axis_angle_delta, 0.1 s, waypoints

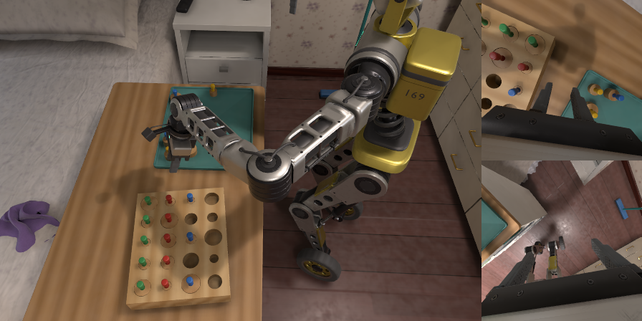R 379 -270 249, 0 0 -100, 0 -100 0, 110. L 461 441 113, 23 21 -95, 67 -74 -1, 36. Base. Camera 13 878 923, 28 -53 -80, -89 -46 -1

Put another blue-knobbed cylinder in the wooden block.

right position: 0.0 0.0 0.0
left position: 7.2 -7.6 -0.2; rotation: -0.02 -0.02 -1.00 12.4
base: 0.0 0.0 0.0
